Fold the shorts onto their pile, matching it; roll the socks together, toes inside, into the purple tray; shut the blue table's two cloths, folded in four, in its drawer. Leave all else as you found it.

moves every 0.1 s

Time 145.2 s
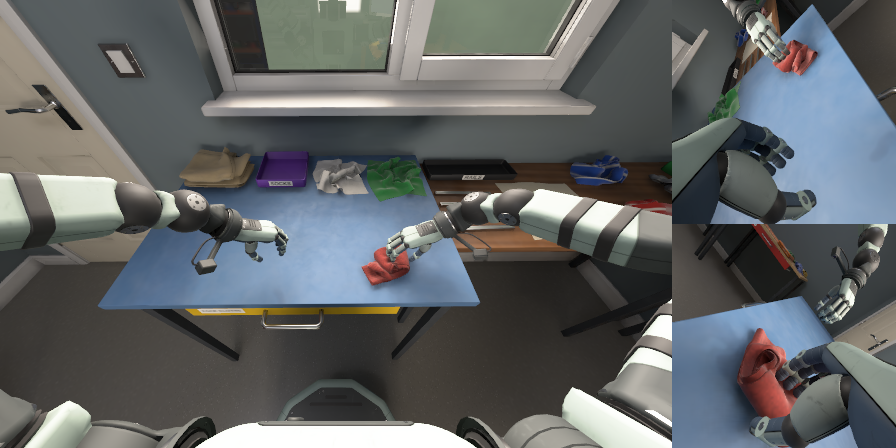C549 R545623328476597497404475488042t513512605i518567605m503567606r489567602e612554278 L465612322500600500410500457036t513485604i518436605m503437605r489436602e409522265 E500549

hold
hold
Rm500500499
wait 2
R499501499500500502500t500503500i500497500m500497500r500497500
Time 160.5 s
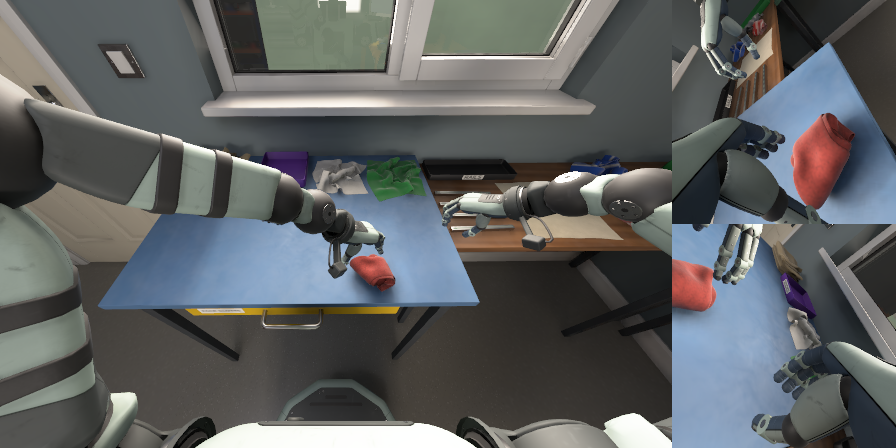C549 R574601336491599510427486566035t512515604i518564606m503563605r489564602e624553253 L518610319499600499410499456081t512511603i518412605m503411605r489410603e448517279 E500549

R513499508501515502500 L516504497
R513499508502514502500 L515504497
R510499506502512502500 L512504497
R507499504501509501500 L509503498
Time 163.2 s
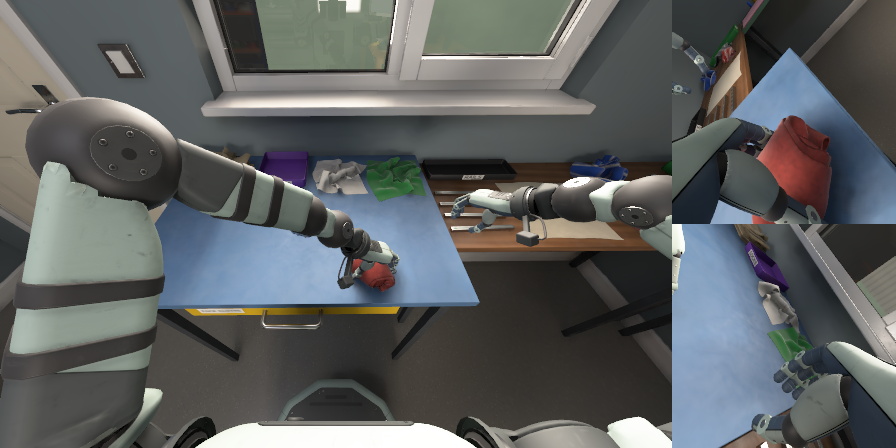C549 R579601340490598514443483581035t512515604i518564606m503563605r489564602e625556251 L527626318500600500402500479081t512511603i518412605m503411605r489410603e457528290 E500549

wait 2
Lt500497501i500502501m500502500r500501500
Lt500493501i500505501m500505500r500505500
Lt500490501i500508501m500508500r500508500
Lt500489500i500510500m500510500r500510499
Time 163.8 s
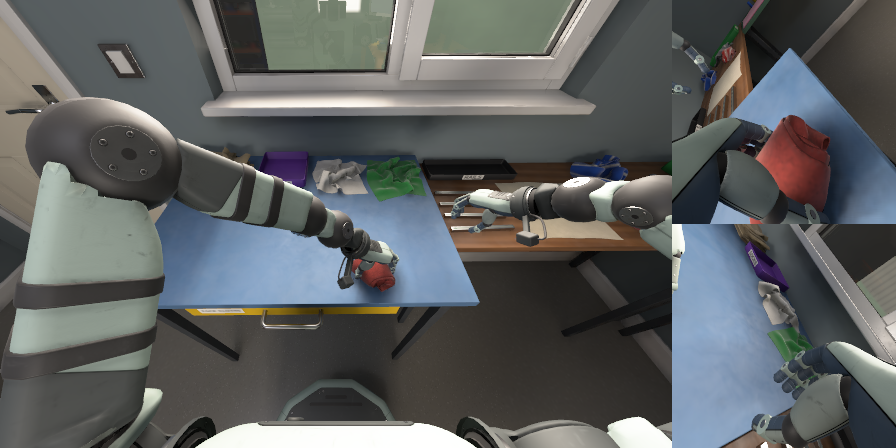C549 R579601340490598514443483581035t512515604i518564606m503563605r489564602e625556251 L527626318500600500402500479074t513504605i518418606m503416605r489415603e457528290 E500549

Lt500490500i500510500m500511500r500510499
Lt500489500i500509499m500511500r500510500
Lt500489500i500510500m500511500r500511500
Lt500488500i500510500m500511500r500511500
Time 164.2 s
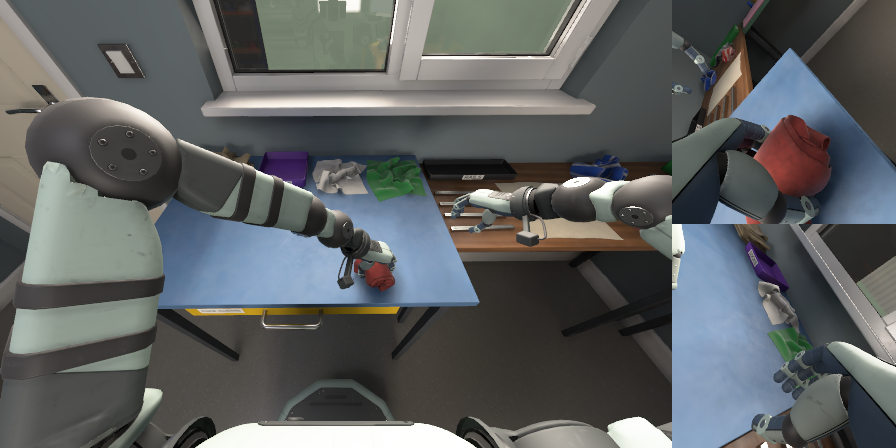C549 R579601340490598514443483581035t512515604i518564606m503563605r489564602e625556251 L527625318500600500402500479045t512489605i518432605m503431605r489431602e457528290 E500549

Lt500489500i500511500m500511500r500511500
Lt501500500i500501500m500501500r500506500
Lt501495499i500504499m500502499r500506500
Lt501490498i500506499m500503499r500506500
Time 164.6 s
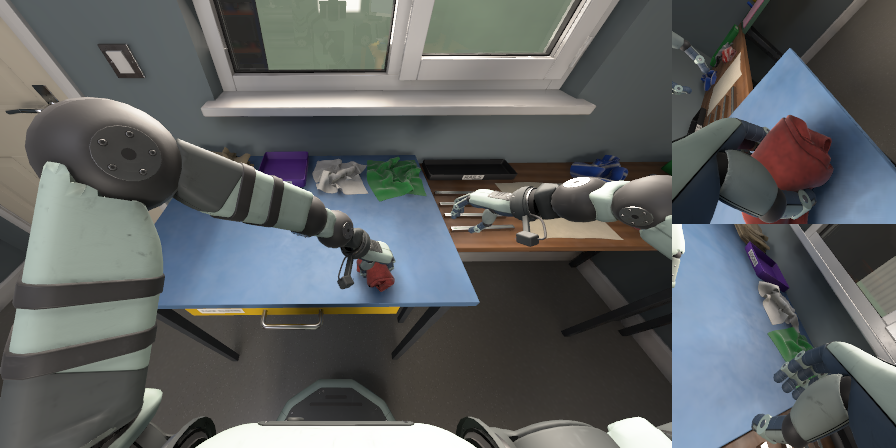C549 R579601340490598514443483581035t512515604i518564606m503563605r489564602e625556251 L527625318500600500402500479032t513483604i518438605m503437605r489440602e457528290 E500549

Lt501488498i500508499m500505499
Lt500491498
Lt500493499i500505499m500504500r500503500
Lr500503500
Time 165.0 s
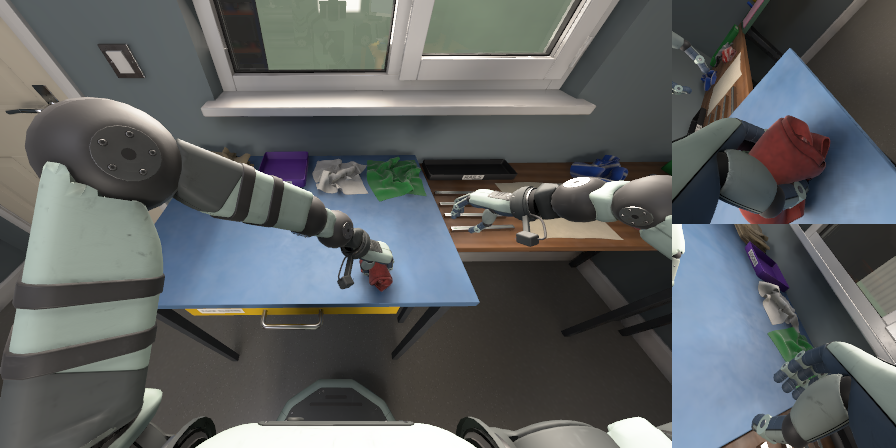C549 R579601340490598514443483581035t512515604i518564606m503563605r489564602e625556251 L527625318500600500402500479017t513473603i518445604m503442604r489445602e457528290 E500549

Lt500495499i500504499m500503500r500503500
Li500504500m500503500r500503500
Lt500499500i500502500m500502500
Lt500501500r500502500
Lt500501501r500502500
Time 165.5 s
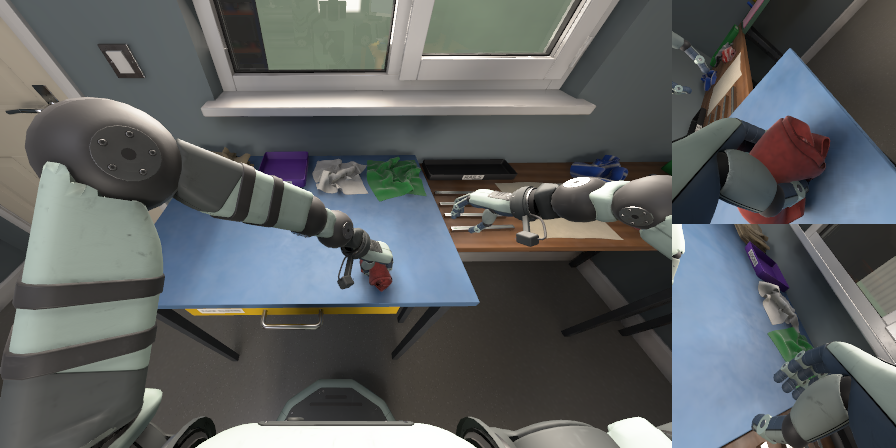C549 R579601340490598514443483581035t512515604i518564606m503563605r489564602e625556251 L527625318500600500402500479016t513474603i518446605m503445605r489449602e457528290 E500549

Lt500501500i500501500r500502500
Lt500501500
Lt500501500i500500501
hold
Lt500501501m500500501
hold
Lr500501500
Lt500498500m500501500r500502500
Li500501500
hold
Lm500501500
Li500502500
Lr500501500
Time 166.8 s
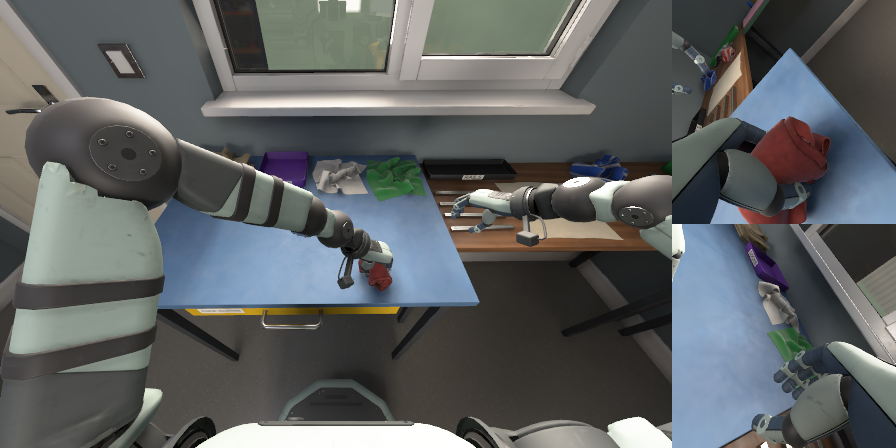C549 R579601340490598514443483581035t512515604i518564606m503563605r489564602e625556251 L527625318500600500402500479018t513476605i518446606m503446606r489452602e457528290 E500549

Lt500498500
Lm500501500
Lr500501500
Li500502499
Lt500498499m500502499r500502500
hold
Lm500501500
L499499499t500498500
L499496499
L498491499
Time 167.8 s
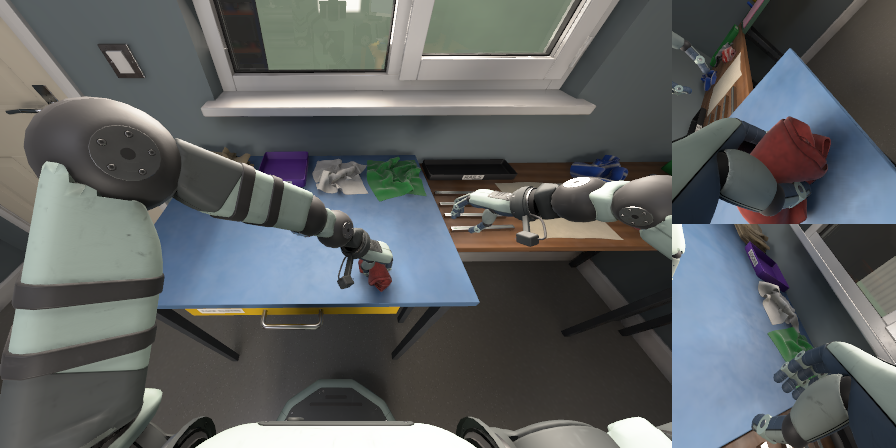C549 R579601340490598514443483581035t512515604i518564606m503563605r489564602e625556251 L527625318500600500402500479016t513476604i518447605m503448605r489454603e457528290 E500549

L497486500
L496482501
L495482502501499500500
L493483504501498500500
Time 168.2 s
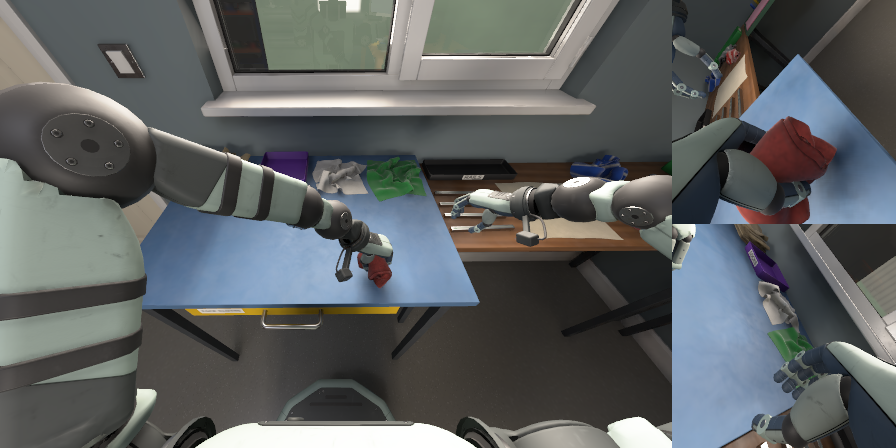C549 R579601340490598514443483581035t512515604i518564606m503563605r489564602e625556251 L526619319500600500402500478015t513475605i518447605m503448605r489454603e454524287 E500549

L492484507500498500500
L491485509500497500500
L491489508
L493492507500498500500
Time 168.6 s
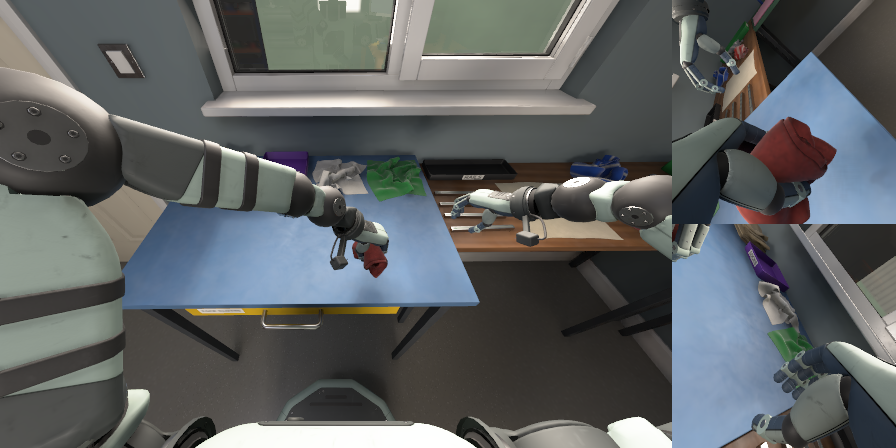C549 R579601340490598514443483581035t512515604i518564606m503563605r489564602e626556251 L522613322500600500403500475015t513475605i518447605m503448605r489454603e451522285 E500549

L496495504
hold
hold
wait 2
B501500500
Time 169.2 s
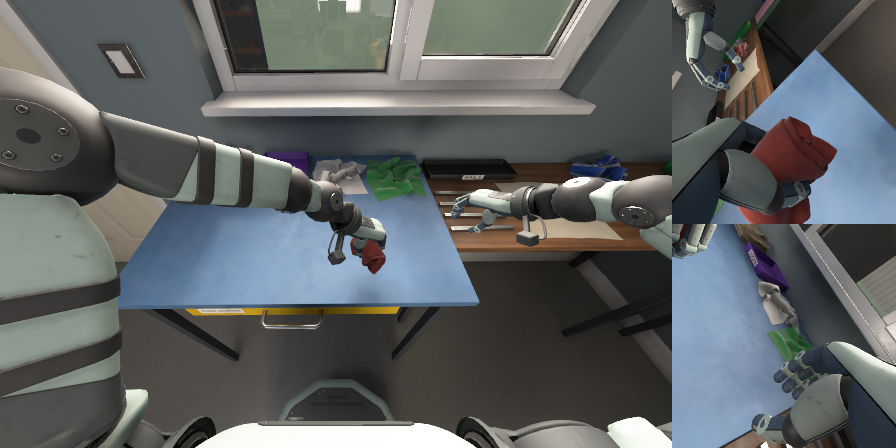C549 R579601340490598514443483581035t512515604i518564606m503563605r489564602e626556251 L522612323500600500404500474015t513475605i518447605m503448605r489454603e451522284 E500549

B503500500
B505500500
B506500500
B507500500
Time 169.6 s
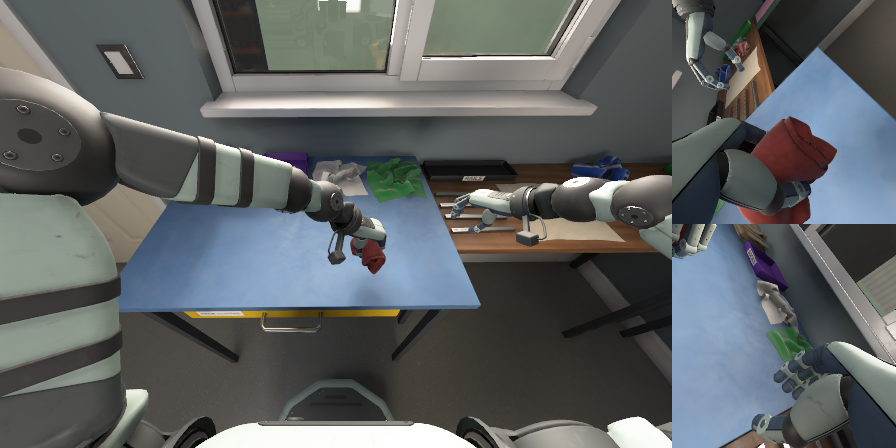C549 R579601340490598514443483581035t512515604i518564606m503563605r489564602e625556250 L522612323500600500403500474015t513475605i518447605m503448605r489454603e451522284 E500549

B509500500
B510500500
B510500500
B510500500
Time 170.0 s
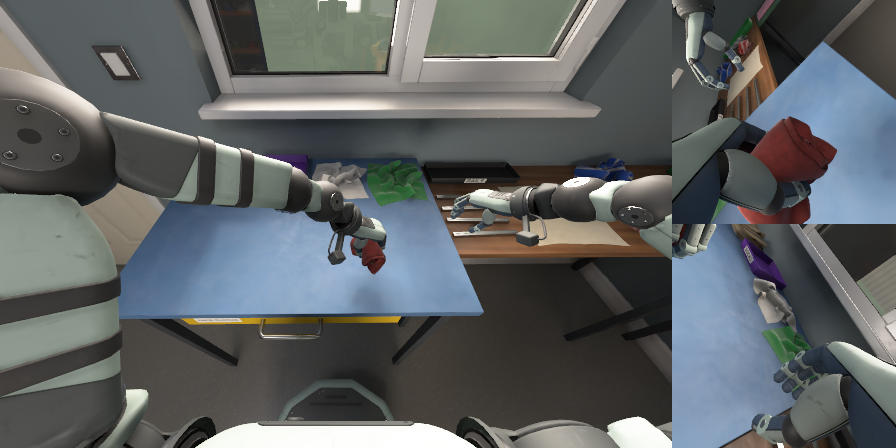C549 R579601340490598514443483581035t512515604i518564606m503563605r489564602e625556250 L522612323500600500403500474015t513475605i518447605m503448605r489454603e451522284 E500549

B511500500
B511500500
B510500500
B510500500
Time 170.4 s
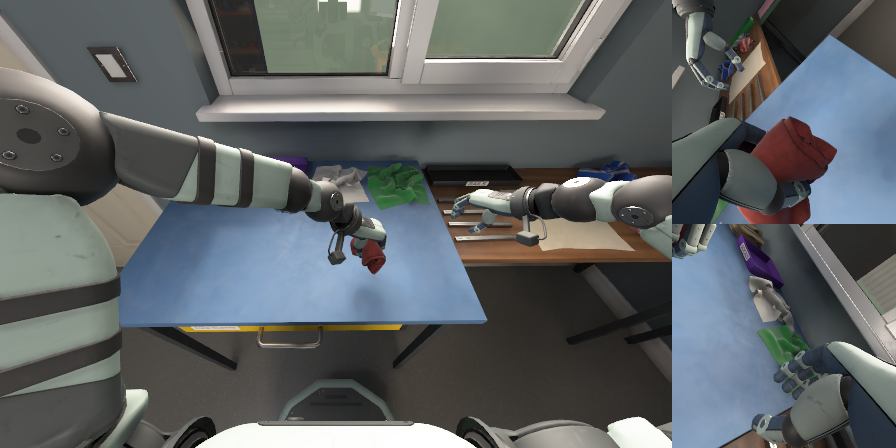C549 R579601340490598514443483581035t512515604i518564606m503563605r489564602e626556250 L522612323500600500403500474015t513475605i518447605m503448605r489454603e451522284 E500549

R499499498 B509500500
B508500500
B507500500
B506500500
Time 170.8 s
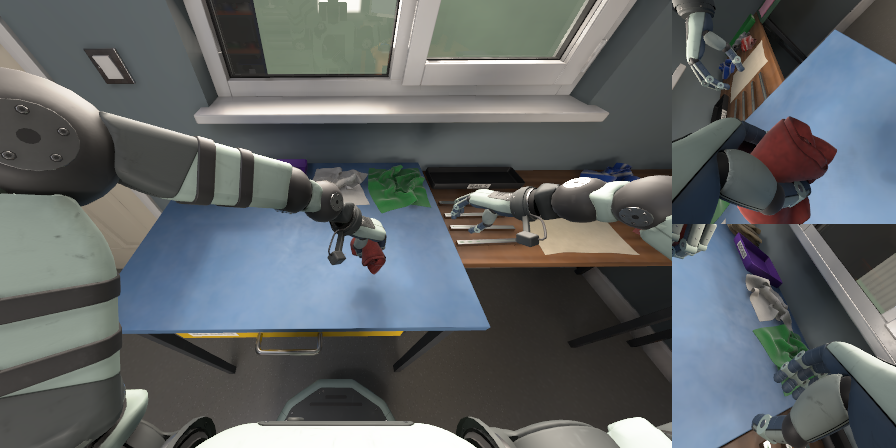C549 R579601340490598514443483581035t512515604i518564606m503563605r489564602e626556250 L522612323500600500403500474015t513475605i518447605m503448605r489454603e451522284 E500549

B505500500
hold
hold
B501500500
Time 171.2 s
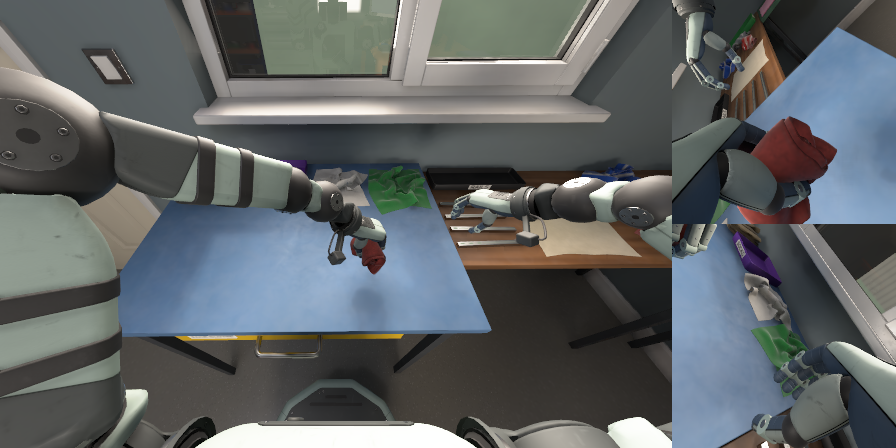C549 R579601340490598514443483581035t512515604i518564606m503563605r489564602e626556250 L522612323500600500403500474015t513475605i518447605m503448605r489454603e451522284 E500549

L499499498 B504500499
B507500499
B509500500
B509500500
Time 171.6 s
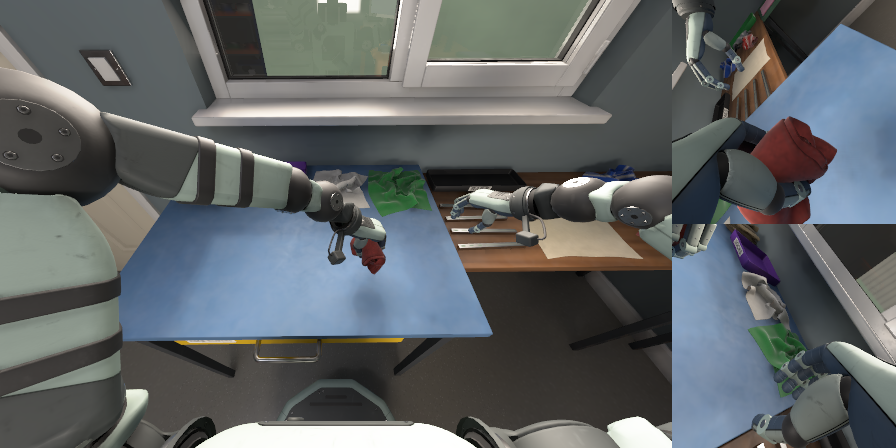C549 R579601340490598514443483581035t512515604i518564606m503563605r489564602e625556250 L522612323500600500404500474015t513475605i518447605m503448605r489454603e451522284 E500549

B508500500
B507500500
B505500500
hold
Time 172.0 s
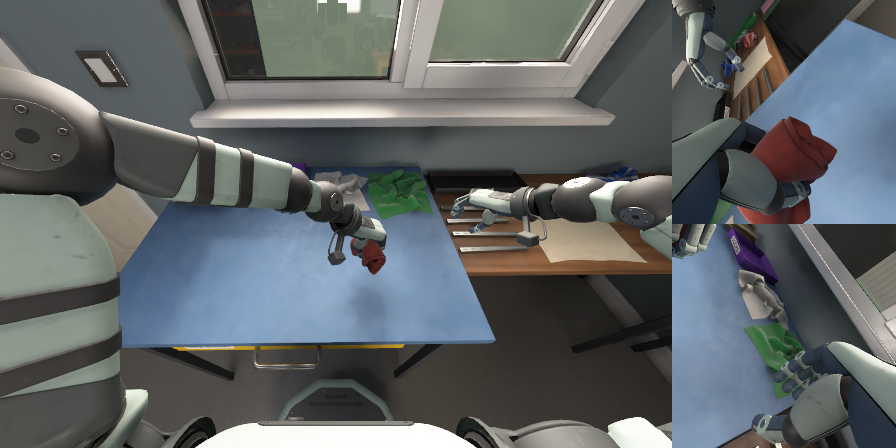C549 R579601340490598514443483581035t512515604i518564606m503563605r489564602e626556250 L522612323500600500403500474015t513475605i518447605m503448605r489454603e451522284 E500549

hold
hold
L493497502500498500500
L486496507500495500500
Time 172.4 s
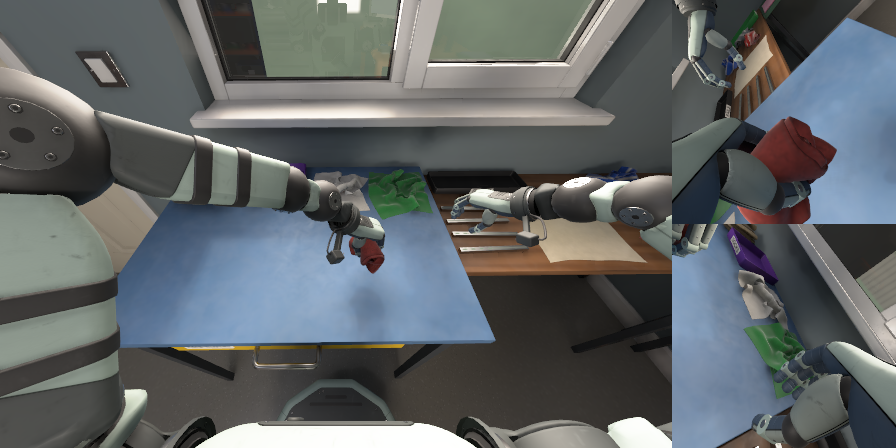C549 R579601340490598514443483581035t512515604i518564606m503563605r489564602e625556251 L520611324500600500404500472015t513475605i518447605m503448605r489454603e450521284 E500549

L478494513500491500500
L473493516500489500500
L471491518500488499500
L470492519500488500500
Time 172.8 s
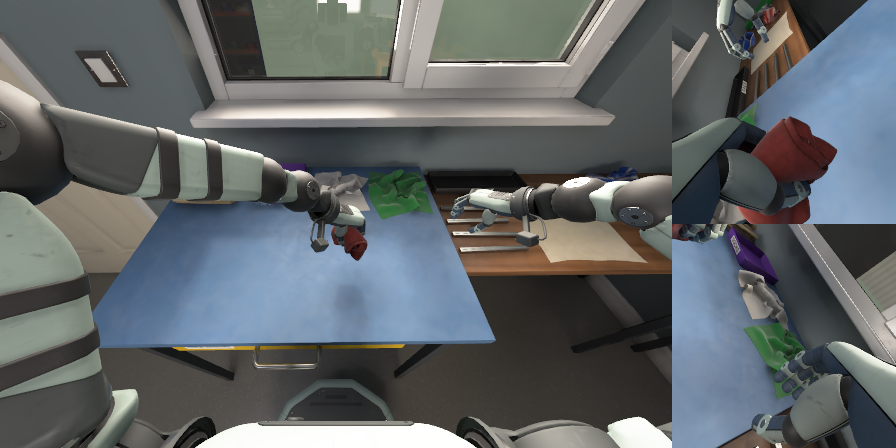C549 R579601340490598514443483581035t512515604i518564606m503563605r489564602e626556251 L509609331500600500410500457015t513475605i518447605m503448605r489454603e444520282 E500549

L471493520500488500500
L472493520500487500500
L473494520500487500500
L473494520500488500500
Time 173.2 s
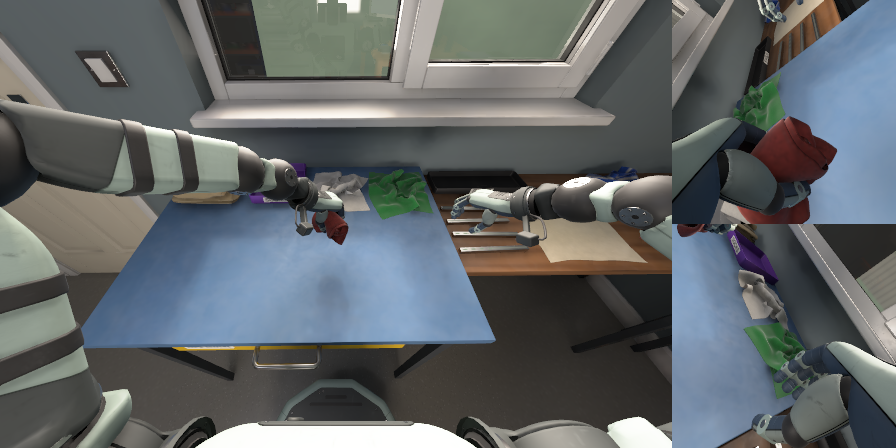C549 R579601340490598514443483581035t512515604i518564606m503563605r489564602e626556251 L498606340500600500419500442015t513475605i518447605m503448605r489454603e439519281 E500549

L474495521500488500500
L474495522501488500500
L475497522501488500500
L475497522500488500500
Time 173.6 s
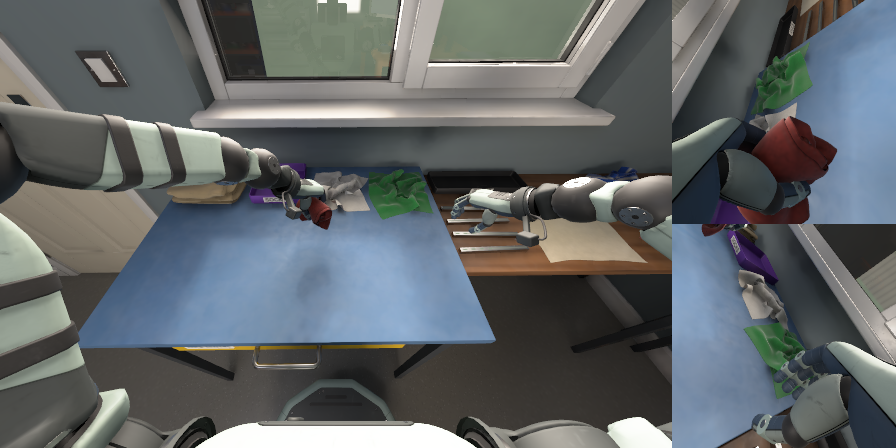C549 R579601340490598514443483581035t512515604i518564606m503563605r489564602e626556251 L489605348500600500429500430015t513475605i518447605m503448605r489454603e436520281 E500549

L476498523500488500500
L477498523500488500500
L477499523501488500500
L477499523502488500500
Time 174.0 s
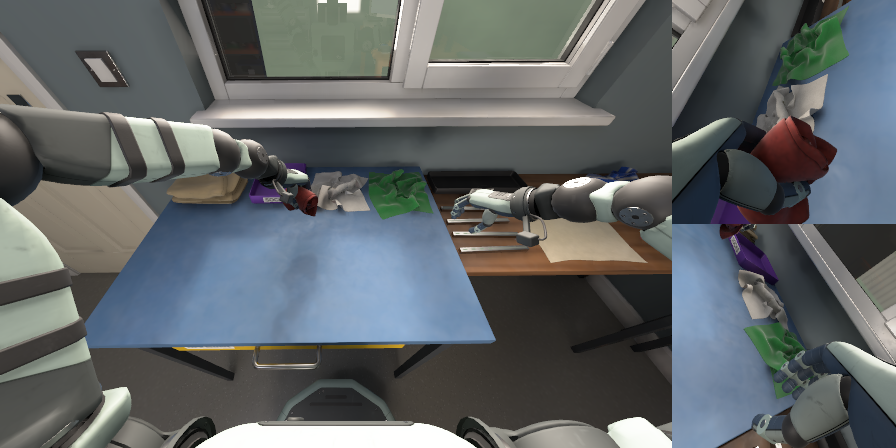C549 R579601340490598514443483581035t512515604i518564606m503563605r489564602e626556250 L478605359500600501444500417015t513475605i518447605m503448605r489454603e434522283 E500549

L478499524503488499500
L478500525503488499500
L479501525503488499500
L480501526503489499500
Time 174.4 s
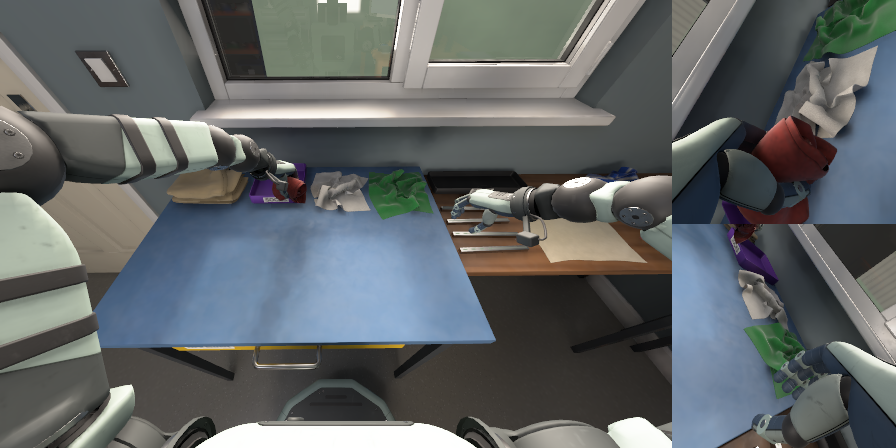C549 R579601340490598514443483581035t512515604i518564606m503563605r489564602e626556250 L470605370501600504459504409015t513475605i518447605m503448605r489454603e434525286 E500549

L480502526503489499500
L480502527504489499500
L481502527504488499500
L482503528504488499500
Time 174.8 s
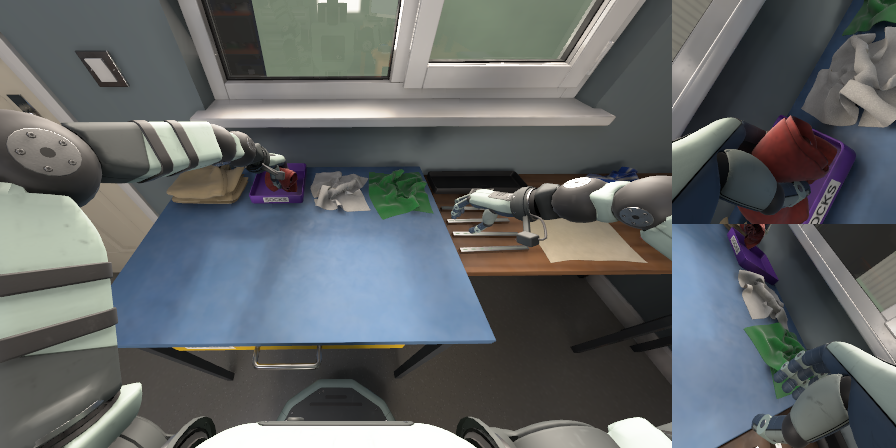C549 R579601340490598514443483581035t512515604i518564606m503563605r489564602e626556250 L462606382501600509474509404015t513475605i518447605m503448605r489454603e435530290 E500549

L482503528503489499500
L483504527503489499500
L486503523503491499500
L490503517503493499500
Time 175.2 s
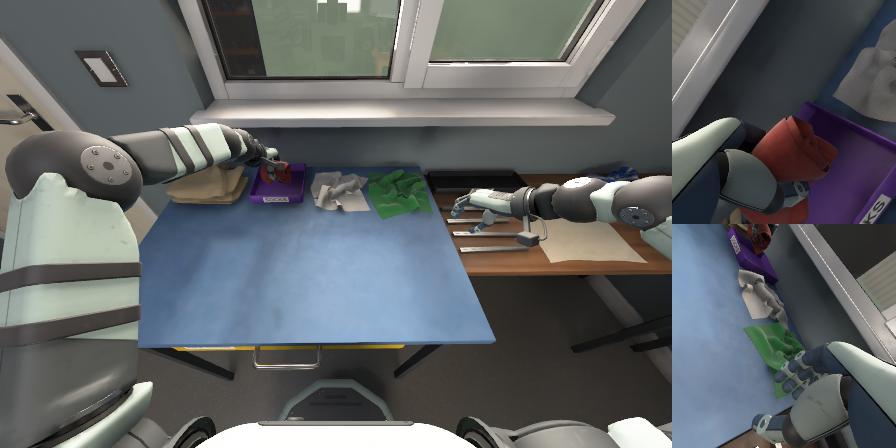C549 R579601340490598514443483581035t512515604i518564606m503563605r489564602e626556250 L456608393501599513488513402015t513475605i518447605m503448605r489454603e437537296 E500549

L495501508
hold
hold
hold
hold
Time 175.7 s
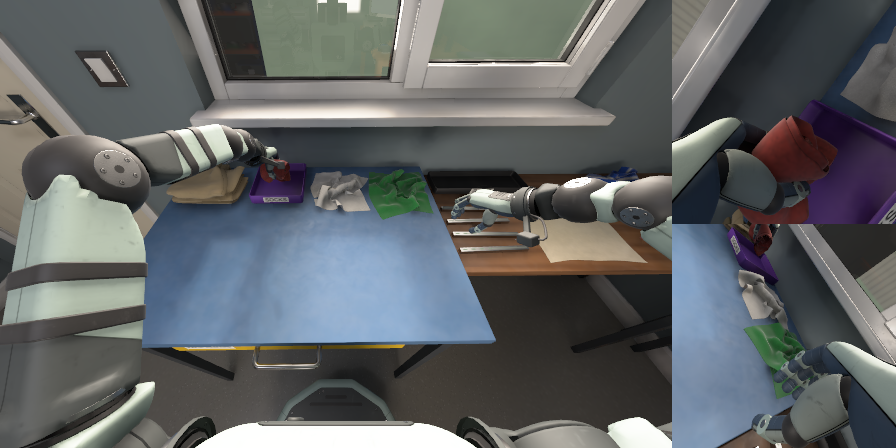C549 R579601340490598514443483581035t512515604i518564606m503563605r489564602e626556250 L455608395501599514490514402015t513475605i518447605m503448605r489454603e438539297 E500549

hold
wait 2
L499502499
L500506499499499500500
L501510499
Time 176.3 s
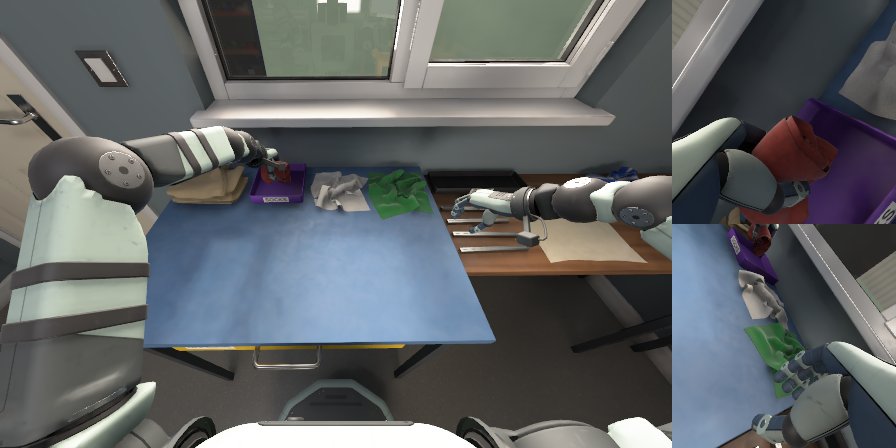C549 R579601340490598514443483581035t512515604i518564606m503563605r489564602e626556250 L456610395501599513491513401015t513475605i518447605m503448605r489454603e438540298 E500549

L502512499499499500500
L502513499499499500500
L501513499499499500500
L501511500499498500500
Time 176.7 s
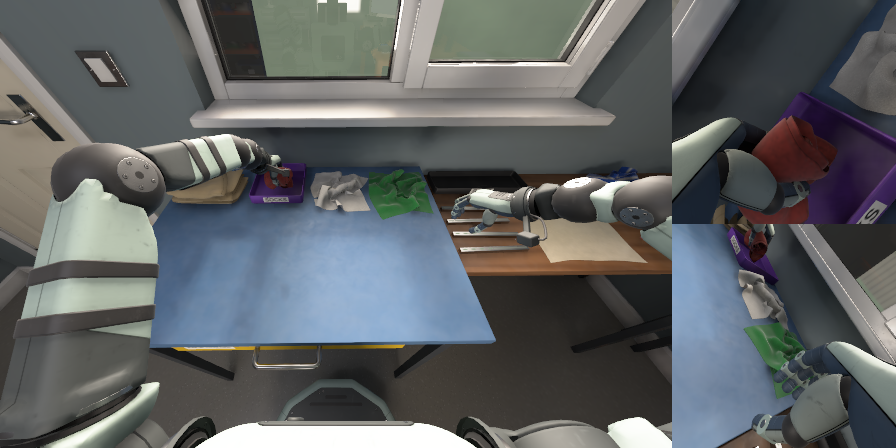C549 R579601340490598514443483581035t512515604i518564606m503563605r489564602e626556250 L456615395501599512492512401015t513475605i518447605m503448605r489454603e440542299 E500549

L500511500498498500500
L500511501
L500510502498499500500
L499509506498499500500
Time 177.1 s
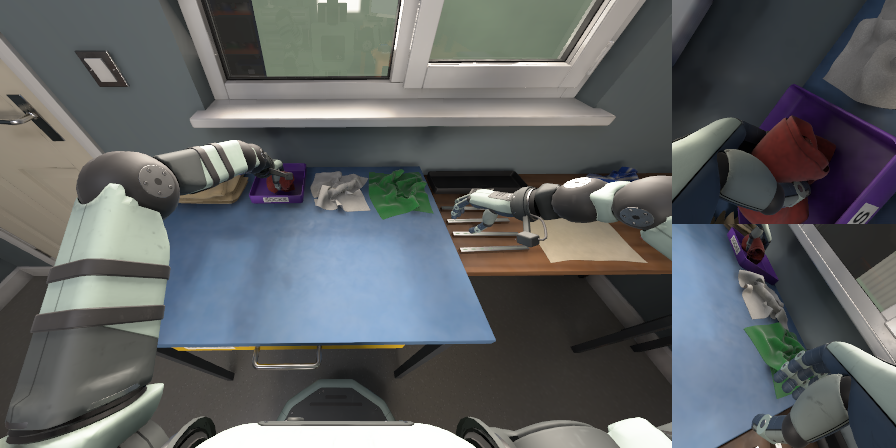C549 R579601340490598514443483581035t512515604i518564606m503563605r489564602e626556250 L457620396500600509494509401015t513475605i518447605m503448605r489454603e441546301 E500549

L499507509498499500500
L499507511
L500506511499499500500
L499505511499500500500
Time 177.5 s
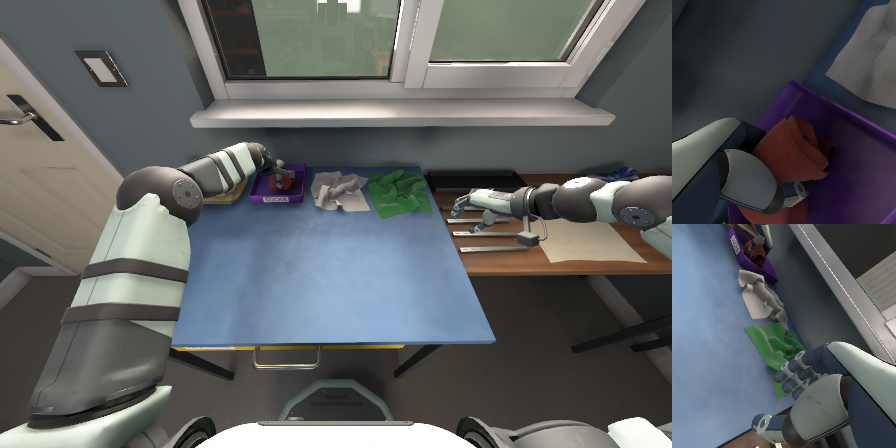C549 R579601339490598514443483581035t512515604i518564606m503563605r489564602e626556250 L457623401500600506496506400015t513475605i518447605m503448605r489454603e445553304 E500549

L499503511499500500500
L499502509
L499501506
L499500502500500500500
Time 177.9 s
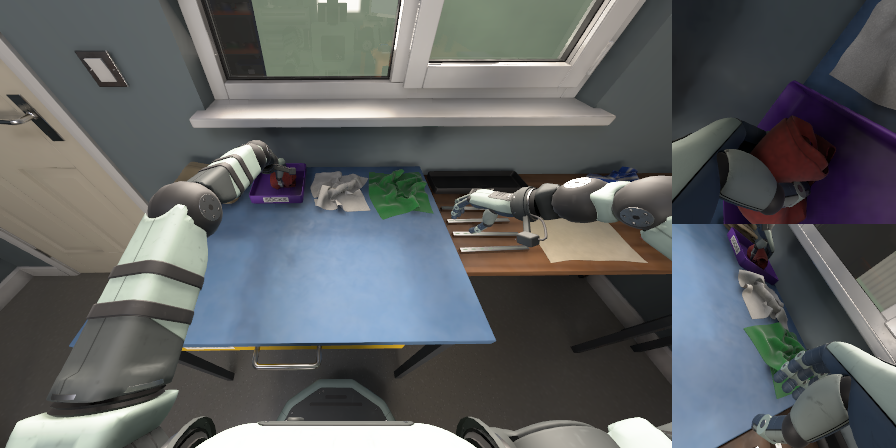C549 R579601339490598514443483581035t512515604i518564606m503563605r489564602e626556250 L457624405500600505495505400015t513475605i518447605m503448605r489454603e448561307 E500549

hold
L499500498
hold
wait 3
L499499497
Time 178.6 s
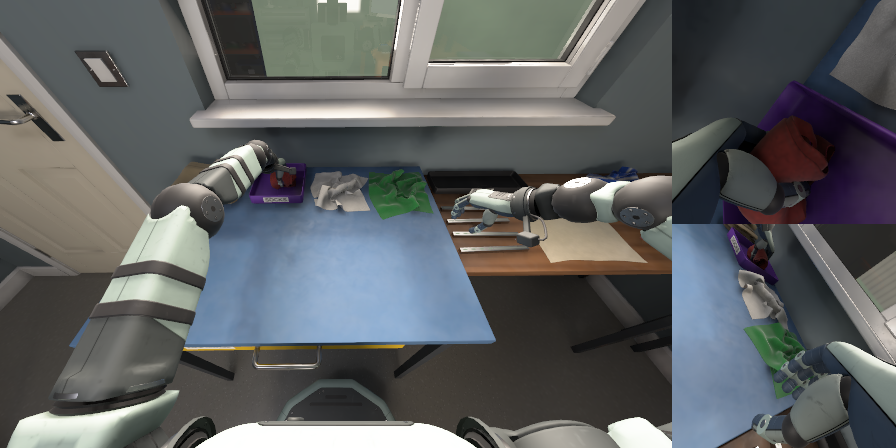C549 R579601339490598514443483581035t512515604i518564606m503563605r489564602e626556250 L457624405500600505495505400015t513475605i518447605m503448605r489454603e448562307 E500549

hold
hold
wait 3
Lt500499500i499500500m500499500r500498500
Lt500508501i500491501m500491501r500488501
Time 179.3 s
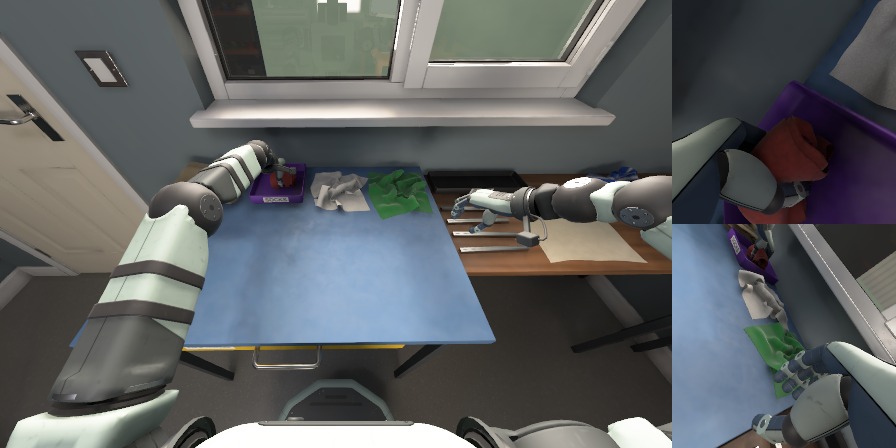C549 R579601339490598514443483581035t512515604i518564606m503563605r489564602e626556250 L457624405500600505495505400016t513475605i518447605m503447606r489452603e448562307 E500549

Lt500519501i500480501m500483501r500477501
Lt500523500i500476500m500480500r501475500
Lt500517499
Lm500489499r500489499
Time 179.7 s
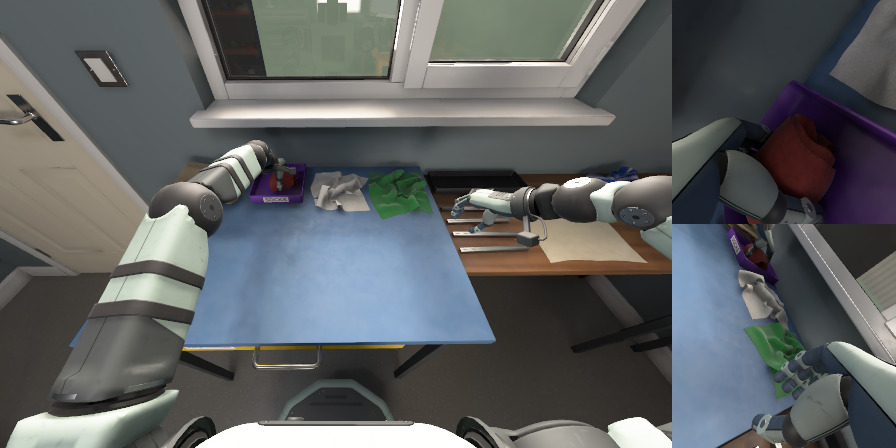C549 R579601339490598514443483581035t512515604i518564606m503563605r489564602e626556250 L457624405500600505495505400061t512498605i518422606m503426606r490426603e448562307 E500549

Lr500493499
hold
hold
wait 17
L499493498
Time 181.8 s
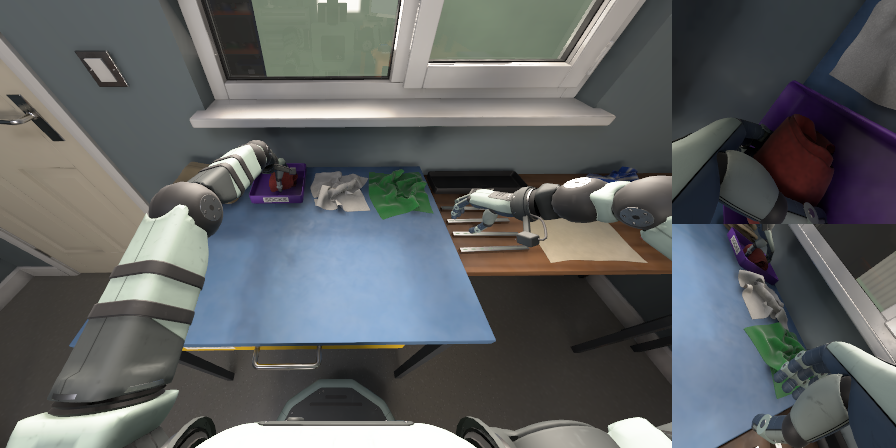C549 R579601339490598514443483581035t512515604i518564606m503563605r489564602e626556250 L457624405500600505495505400066t512500605i518421606m503421606r490421602e448562307 E500549

L499486498
L499478497502500500500
L499474495
L499474495502501500500
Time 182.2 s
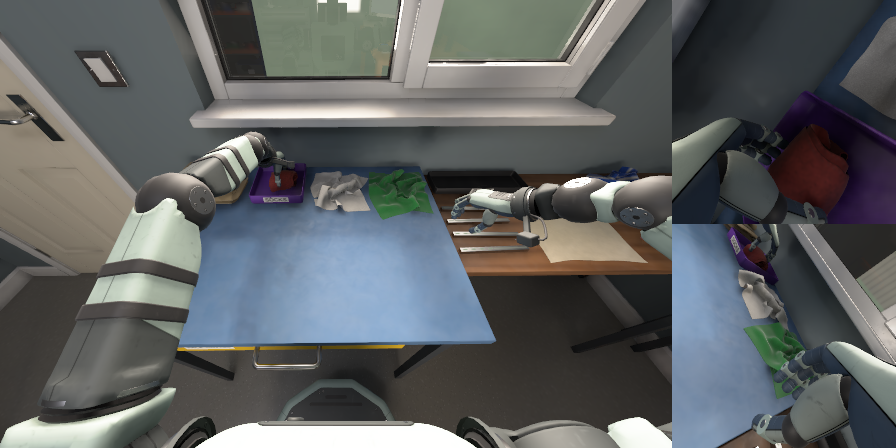C549 R579601339490598514443483581035t512515604i518564606m503563605r489564602e626556250 L457617404500600507495507400066t512500605i518421606m503421606r490421602e447556305 E500549

L499477493502501499500
L499480488503502499500
L498482482503503499500
L499484476502504500500
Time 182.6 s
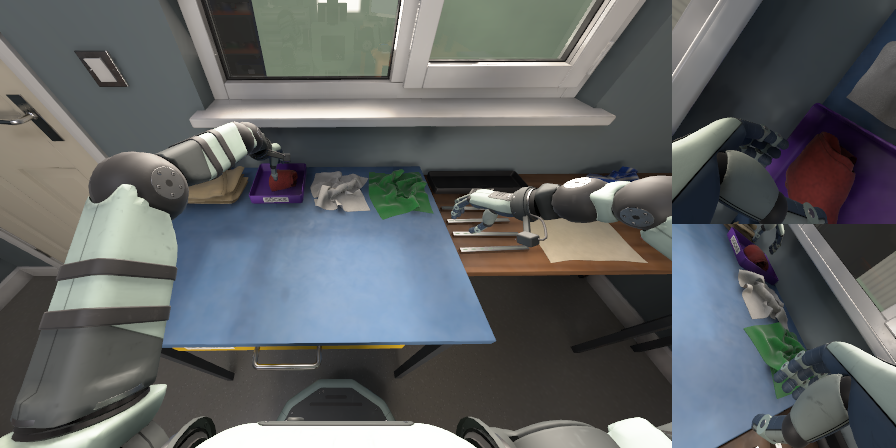C549 R579601339490598514443483581035t512515604i518564606m503563605r489564602e626556250 L457608400501599511492511401066t512500605i518421606m503421606r490421602e443545301 E500549

L499486472502504500500e481473483
L499489471502504500500
L499491471501504499500
L500492472500504499500
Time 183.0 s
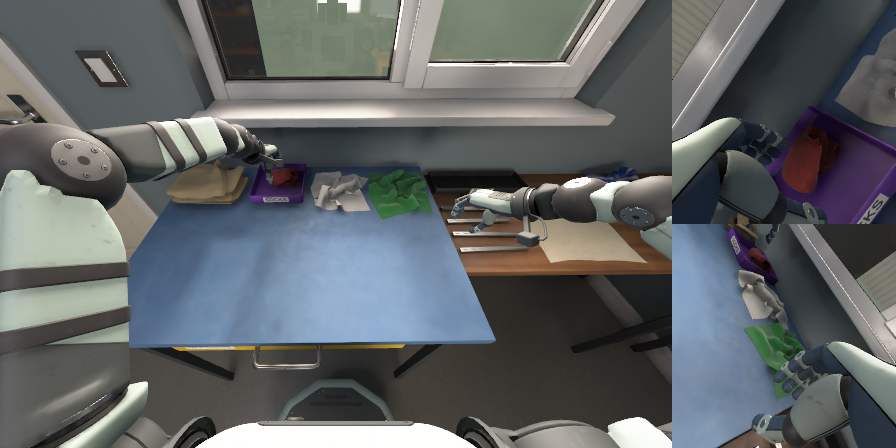C549 R579601340490598514443483581035t512515604i518564606m503563605r489564602e626556250 L457603389502599513487514402066t512500605i518421606m503421606r490421602e435534293 E500549

L502492473500504500500
L503493473500505500500
L504494473500505500500
L505495473500504500500
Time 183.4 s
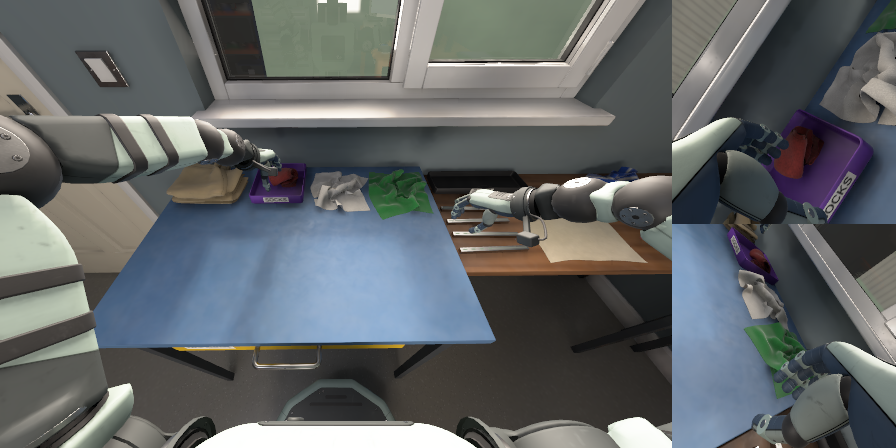C549 R579601340490598514443483581035t512515604i518564606m503563605r489564602e626556250 L458601378503599514480514403066t512500605i518421606m503421606r490421602e430526286 E500549

L506496474500504500500
L505498478499504499500
L504499484
L502499491500501500500
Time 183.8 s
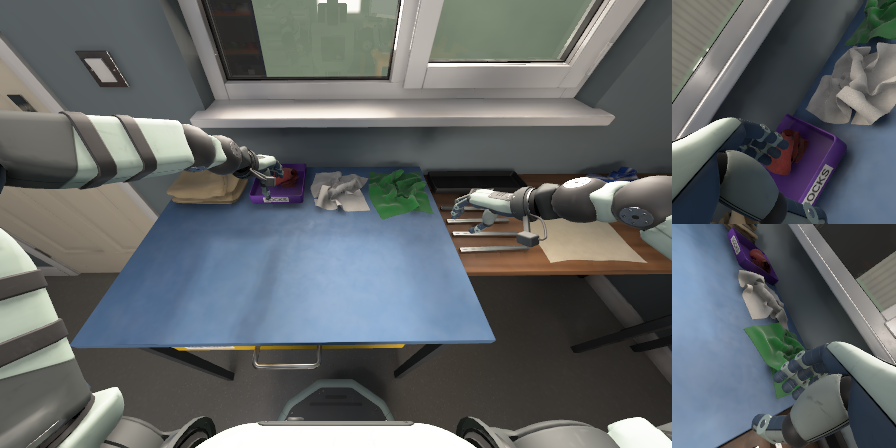C549 R579601340490598514443483581035t512515604i518564606m503563605r489564602e626556251 L461600369504599513475514404066t512500605i518421606m503421606r490421602e428523280 E500549

hold
hold
hold
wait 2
L499499500
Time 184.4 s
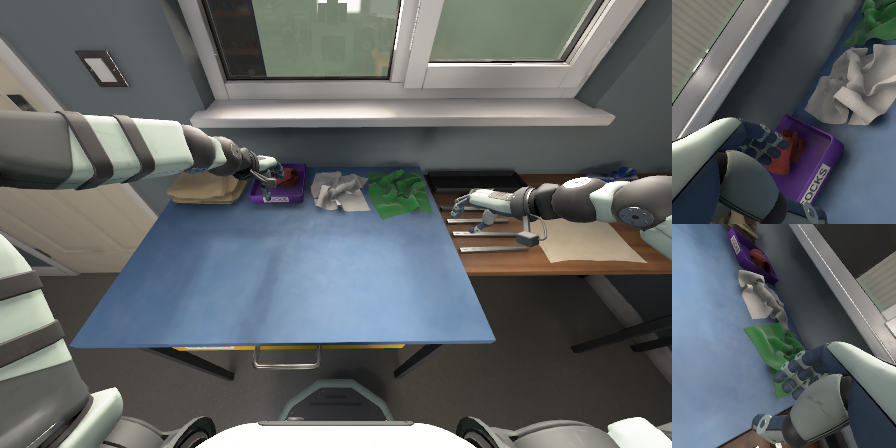C549 R579601340490598514443483581035t512515604i518564606m503563605r489564602e626556250 L461599369503599513475514404066t512500605i518421606m503421606r490421602e428522280 E500549

hold
hold
L499500499
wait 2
Le489508504
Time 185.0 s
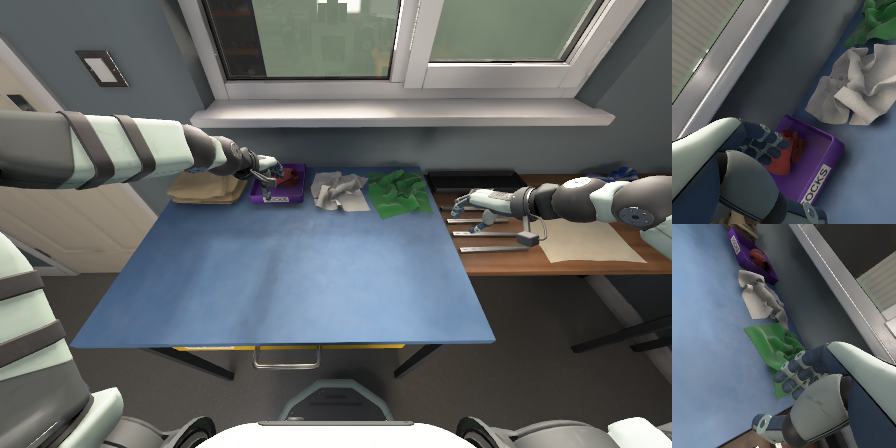C549 R579601340490598514443483581035t512515604i518564606m503563605r489564602e626556250 L461599369503599513475514404066t512500605i518421606m503421606r490421602e428522280 E500549

Le480515506
Le477518507
L499500499e479519507
Le481520508
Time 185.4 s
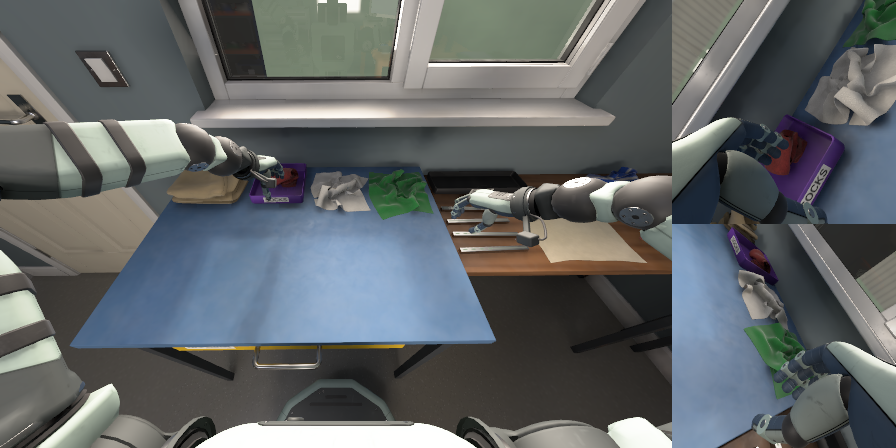C549 R579601340490598514443483581035t512515604i518564606m503563605r489564602e626556250 L461600369503599514475514404066t512500605i518421606m503421606r490421602e419529282 E500549

Le483521508
Le485522508
Le487522508
Le488522508
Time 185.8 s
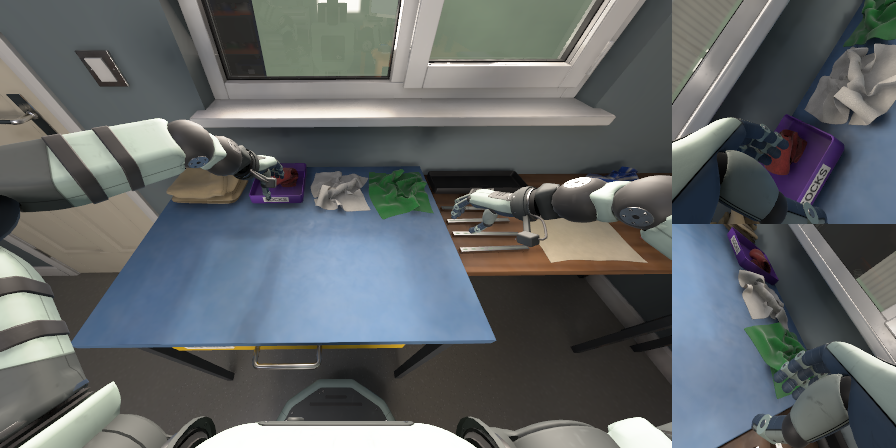C549 R579601340490598514443483581035t512515604i518564606m503563605r489564602e626556250 L461599369503599514475514404066t512500605i518421606m503421606r490421602e412537285 E500549

L500500499e490522509
Rt500501500i500499500r500499500 Li500499500e492523509
R499500500t500504500i500496500m500496500r500496500 L502500498t500497500i500502500m500504500r500503500e496517507
R499501502500501500500t500505500i500494500m500495500r500494500 L506501496499500500500t500494500i500506500m500507500r500507500e502508506
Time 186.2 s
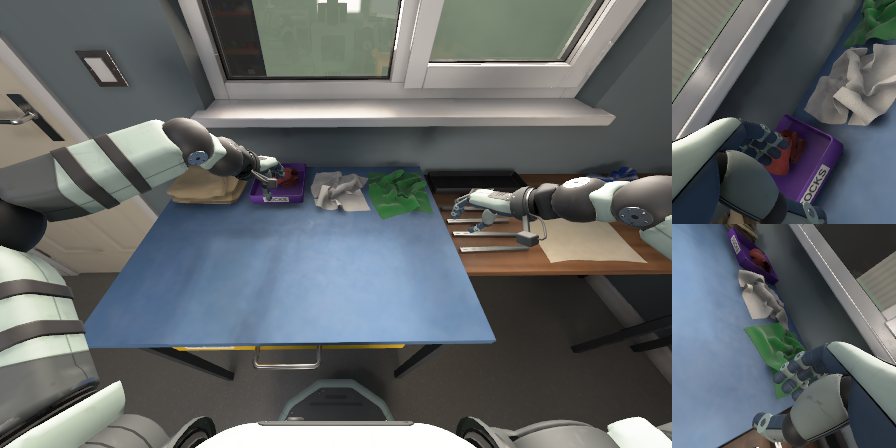C549 R579601340490598514443483581031t513517604i518561606m503561605r489562602e626556250 L462599369503599513475514404063t512498605i518422606m503423606r490422602e408546287 E500549

R500502505499502499500t500505500i500494500m500495500r500494500 L513502494t500491500i500509500m500510500r500510500
R500503507499502499500t500501500i500498500m500499500 L519503493499500500500t500489500i500510500m500510500r500511500
R499504508499502499500t500506499i500497499m500498500 L523504493499500500500t500490500i500510500m500511500r500511500
R499504509499502499500t500501500i500499500 L523504492499500500500t500490500i500511500m500511500r500511500
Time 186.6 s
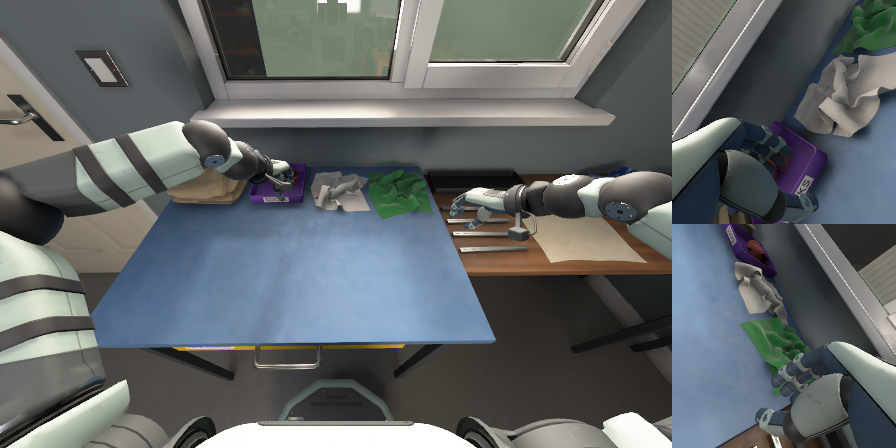C549 R579603343491599513446485582022t513522604i518556605m503558605r489557602e624554253 L470601366503599512475512404038t513486605i518435606m503436606r490436602e412545290 E500549

R499504509499503499500t500501500i500498500m500499500 L523504492499500500500t500490500m500506500r500505500
R499504509498503499500t501506499i500496499m500498499 L522504493499500500500t500497500i500506500m500505500r500505500
R499503509499503499500t500499500i500501500m500499500 L523505494499499500500t500497500i500504500
R499504509499503499500 L523505494499499500500t500497499i500503499m500502499
